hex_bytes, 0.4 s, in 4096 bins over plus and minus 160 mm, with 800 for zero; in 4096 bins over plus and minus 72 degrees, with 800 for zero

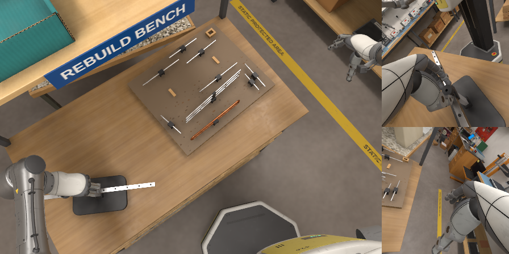R 495 823 485, 0 100 0, -22 0 97, 104, tips 9 -10 133, 25 112 135, 7 113 135, -11 113 131. L -337 939 77, 0 100 0, -100 0 -7, 20, tips 16 -32 134, 26 -68 135, 6 -68 135, -11 -46 60. Base. Camera 1098, 0 95 30, 100 0 0

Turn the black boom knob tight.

8008008008008008000008008008008008008008008008008008008007FC804807808803725C5380887581C8077AF8117FF7B9811800800800800800800
